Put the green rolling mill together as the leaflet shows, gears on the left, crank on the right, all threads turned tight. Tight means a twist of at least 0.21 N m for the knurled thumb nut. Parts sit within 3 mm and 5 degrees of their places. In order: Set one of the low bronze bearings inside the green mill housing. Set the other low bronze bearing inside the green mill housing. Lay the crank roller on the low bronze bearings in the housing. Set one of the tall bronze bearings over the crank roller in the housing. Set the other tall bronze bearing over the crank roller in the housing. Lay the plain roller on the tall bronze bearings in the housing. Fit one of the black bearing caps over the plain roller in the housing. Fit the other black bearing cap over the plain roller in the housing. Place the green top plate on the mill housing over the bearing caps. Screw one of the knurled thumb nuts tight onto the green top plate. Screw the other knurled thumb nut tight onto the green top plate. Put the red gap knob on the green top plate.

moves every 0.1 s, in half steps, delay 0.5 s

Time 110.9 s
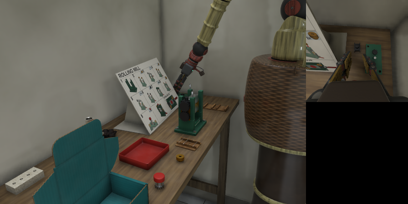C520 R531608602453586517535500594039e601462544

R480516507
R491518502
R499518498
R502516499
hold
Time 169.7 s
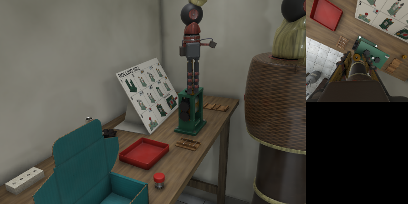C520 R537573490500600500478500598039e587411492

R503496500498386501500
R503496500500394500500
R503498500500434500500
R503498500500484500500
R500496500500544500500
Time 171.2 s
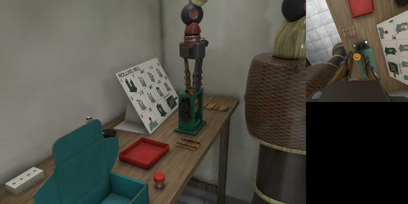C520 R538573490501600500444501583026e587411492

R497496502501618502500
R497496502503620500500
R498496504503620500500
R498496504503618500500
R498496501501614502500
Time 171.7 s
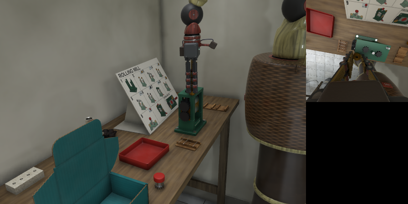C520 R538573489501600499546501589026e587412492

R500494503501588502500
R498494504501556502500
R498494504501528502500
hold
hold
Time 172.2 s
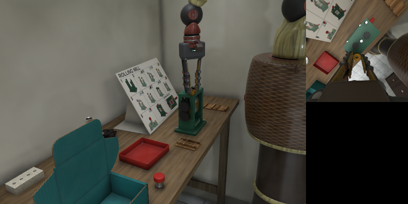C520 R538573489501600499600499505026e587412492

R498494501500504503512
hold
hold
hold
R501496502
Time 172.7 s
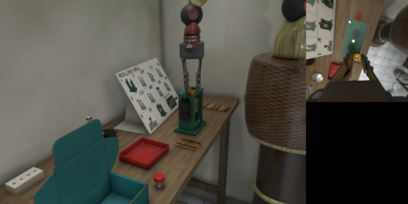C520 R538573490501600499598499481026e587412492

R504498502501500502500
R506494501501500502514
R504472499
R504450505500502503500
R507448522501508512500
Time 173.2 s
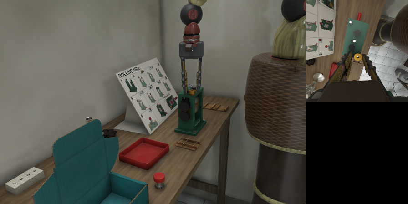C520 R537572490500600499598500479038e587411492

R515462546506516521500
R520478577507526530500
R522490593508532534500
R522498586509532528500
R520504570506530521500
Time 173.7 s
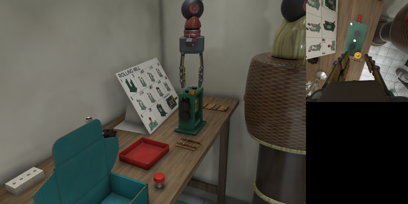C520 R537565492496600500597504477052e595406493

R517504562506528518500
R518510571505534516500
R523514588503542518500
R527520600501550514500
R528526601496554511500
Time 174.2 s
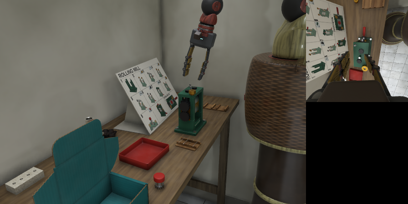C520 R543563512473596510584529454052e612406498

R527532602494556509500
R527536602493556508500
R529540598492554506500
R531544594491554504500
R529548588487552500500e462542543
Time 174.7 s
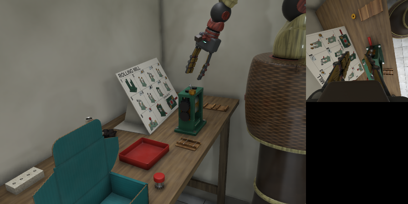C520 R548568534466592521556538426052e628420499

R524552579484546495500e449538558
R523554570480540493500e445538566
R520556557480536490500e444538572
R518556547479532488500
R516560538478528487500
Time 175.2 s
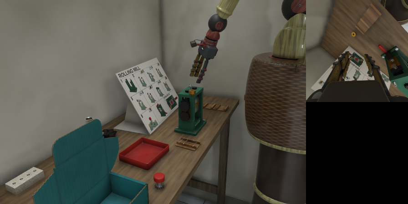C520 R555580560475593526512530405052e621430508

R513568528475524484500
R509564518478520484500
R506554508484512489500
R504536499494506495500
R504514495
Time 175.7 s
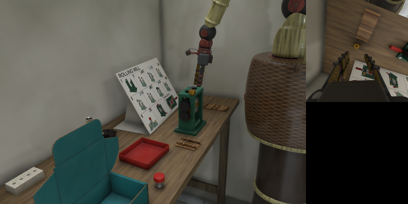C520 R559596574491599512483510402052e606439528

R502500496501500502500
hold
hold
R498512501e494520502
R497526502
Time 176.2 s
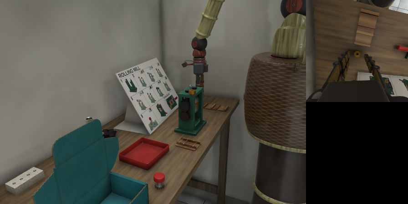C520 R560609577501600500473500404052e598450539

R500532497
R498522501
R503520498
R502514499
R503508498
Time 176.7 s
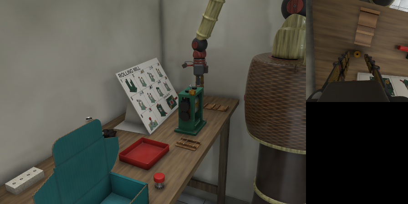C520 R560612577500600499474500404052e597453539

hold
hold
R502496499500500500463
hold
hold
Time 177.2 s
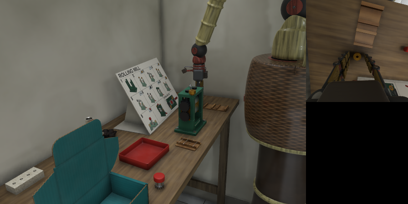C520 R560618577500600500474500403052e595457541

hold
hold
hold
hold
hold
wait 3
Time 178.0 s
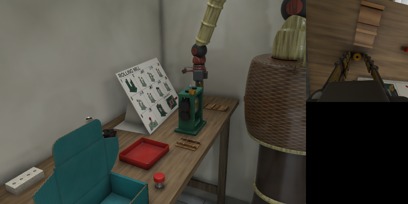C520 R560617577500600500474500403038e595457541

hold
hold
hold
hold
hold
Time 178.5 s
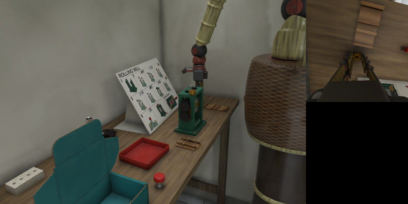C520 R560617577500600500474500403026e595457541

R500498497
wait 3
R502474499502496503500
R502452499503488508500
R499442498509472516500
R499448496513458520500
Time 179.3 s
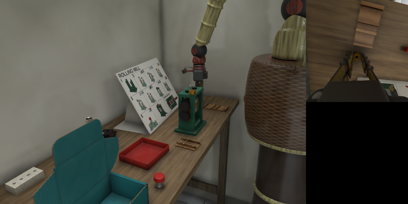C520 R559617577500600500474500403026e595457541

R499454496514452522500
R498460494514450519500e546482465
R497464492518450517500e542490463
R497468492518452514500
R498468491518452511500e540500463
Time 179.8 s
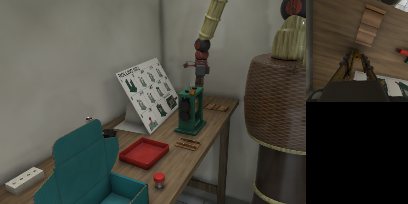C520 R559608576490599505492505400026e602448535

R498468491520452510500e524488479
R497470492519454508500e516484488
R497474490520452507500e516488488
R496470488522450506500e516486485
R498470487525448504500e516486485
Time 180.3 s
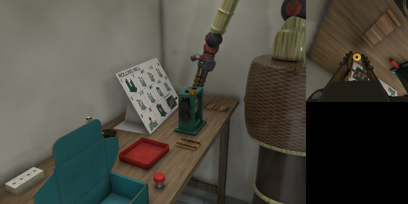C520 R558599575472595512534522409026e616446523

R498470484528444504500e514486485
R497470482530440503500e515486484
R495470484530440500500e515488484
R495470484532440499500e514488485
R497472482532442499500e512488483
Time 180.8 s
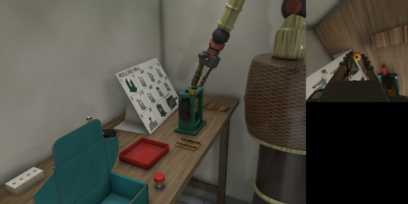C520 R557591572460590515567540438026e621441518

R496474481532442496500e512490483
R496476481532442496500
R496474481532442493500
R497476480532442493500
R497476480531442492500
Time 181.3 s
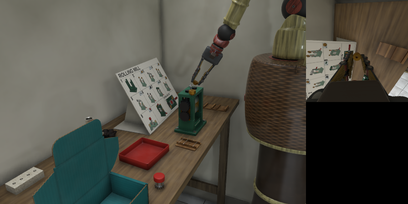C520 R556584567451586517586550494026e626438512

R497478480531442492500
R496478481531442492500
R496478478531442492500
R496478478531442492500
R496478478532444493500
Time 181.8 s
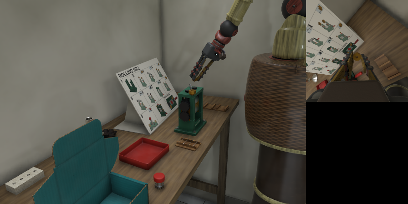C520 R554579562448584515576538553026e630435507

R496480478532444493500
R496482478531442494500
R496482478530442493500
R496480478531444494500
R495480476531444494500
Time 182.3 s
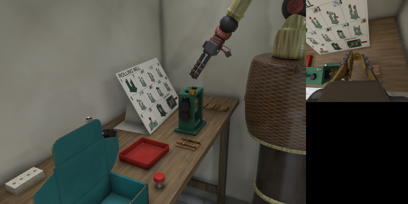C520 R552573556448584513538510592026e634434501

R496482475531442494500
R496482475531442494500
R495484476530442493500
R495484476528442491500
R496484475528442491500
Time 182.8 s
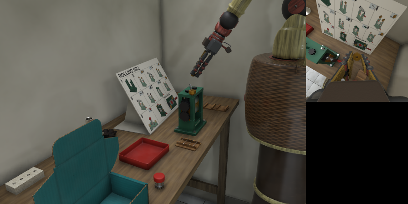C520 R551569550447584510486481597026e639433496

R495482474528442491500
R495484474528442491500
R495484474527440490500
R496486471525440486500
R496484471522440486500
